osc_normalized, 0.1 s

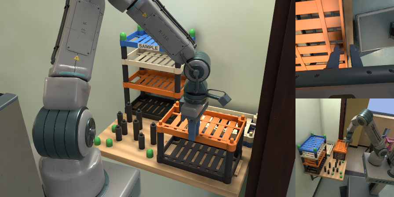R 359 -217 911, 1 1 -100, -99 10 -1, 21. Base. Camera -438 -396 1473, 81 33 -47, 37 -93 -3

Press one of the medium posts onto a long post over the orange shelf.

[0.014, 0.015, 0.048, 0.000, 0.000, 0.000, 0.61, 0.000, 0.000, 0.000]
